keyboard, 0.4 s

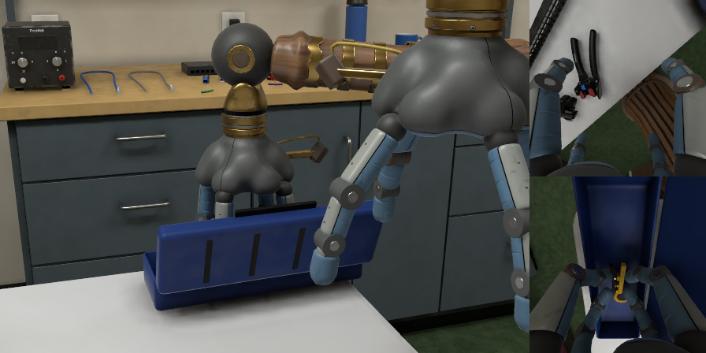R -25 381 835, 1 100 0, -44 0 -90, 32, tips 0 -27 176, 27 3 177, 3 25 175, -25 -3 175. L 154 222 506, 0 100 0, -30 0 95, 195, tips 0 110 179, 110 0 179, 0 -110 179, -110 0 179. Camera 417, 0 30 95, 100 0 0

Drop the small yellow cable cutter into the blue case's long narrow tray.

R> r21 s1 z4 thumb 0 -2 1 index 2 -1 1 middle -1 4 2 ring -3 2 2
